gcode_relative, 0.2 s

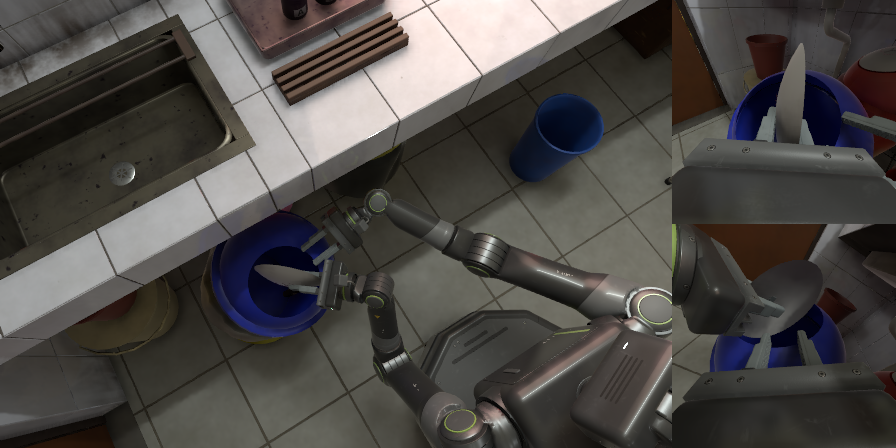R 607 301 511, -8 96 -26, 83 21 51, 38. L 566 370 515, 61 73 -30, 75 -65 -6, 21. Camera 359 373 1623, 24 -14 -96, -51 -86 0

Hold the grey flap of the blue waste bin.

T1 G91 G1 X1.6 Y-23.6 Z2.6
T2 G91 G1 X0.0 Y0.0 Z0.0 A0.0 B0.0 C0.0 S15.0
